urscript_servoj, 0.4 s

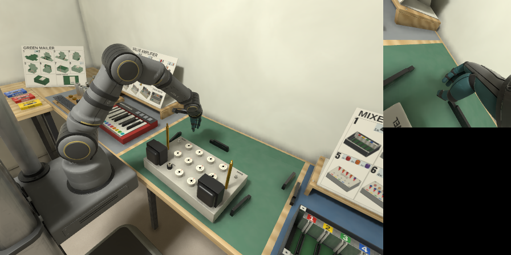R joints 29 29 15 104 36 22 -66, 544 -67 81, -2 0 -100, 95 30 -2, 20, tips 13 23 104, 18 56 105, 3 56 105. Torso joints 541. Base. Camera -87 -539 610, 65 51 -56, 64 -77 5
servoj([0.5037, 0.5136, 0.2678, 1.8133, 0.6312, 0.3765, -1.1459])
rq_move(191)
set_thumb([0.013, 0.023, 0.104])
set_index([0.018, 0.056, 0.105])
set_middle([0.003, 0.056, 0.105])
set_torso([0.541])
set_base([0.000, 0.000, 0.0000])

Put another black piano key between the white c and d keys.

servoj([0.4539, 0.6859, 0.0487, 1.5184, 0.5793, 0.4030, -0.8924])
rq_move(192)
set_thumb([0.012, 0.023, 0.105])
set_index([0.018, 0.056, 0.106])
set_base([0.000, 0.000, -0.0001])
